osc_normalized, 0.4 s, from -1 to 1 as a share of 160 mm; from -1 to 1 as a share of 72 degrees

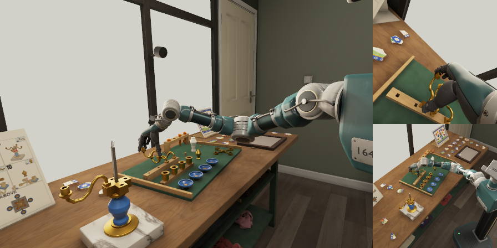R 472 -645 112, 4 -6 -100, 64 -77 7, 96, tips 16 -8 124, 22 104 125, 3 105 125, -12 97 121, -28 97 106. Base. Camera 609 242 399, -33 -92 -19, -94 34 -4

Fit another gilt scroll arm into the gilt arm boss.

[-0.445, -0.024, 0.129, 0.003, 0.001, -0.195, -0.53, -0.007, -0.036, -0.008, 0.000, 0.027, -0.006, 0.000, 0.000, 0.000, 0.000, 0.007, 0.000, 0.000, 0.000, 0.000, 0.000, 0.000, 0.000]
